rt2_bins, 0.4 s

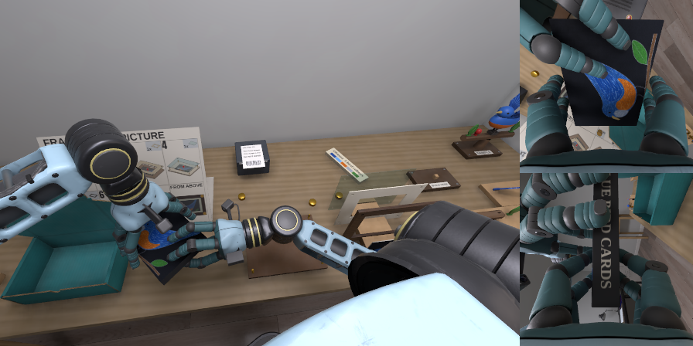R 358 -13 217, 34 94 0, 0 0 -100, 17, tips 19 -17 130, 19 16 130, -19 16 130, -19 -17 130. L 409 2 228, -2 0 -100, -26 97 0, 112, tips 19 66 131, 19 -66 131, -19 -66 131, -19 66 131. Base. Head -34 49. Camera 117 -45 655, 54 -37 -75, -56 -83 0

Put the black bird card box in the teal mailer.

0 128 128 128 128 128 128 252 128 128 128 128 128 128 128 128 128 128 128 128 128 128 128 128 128 128 49 128 118 128 128 138 128 128 138 128 128 118 128 128 128 128 128 128
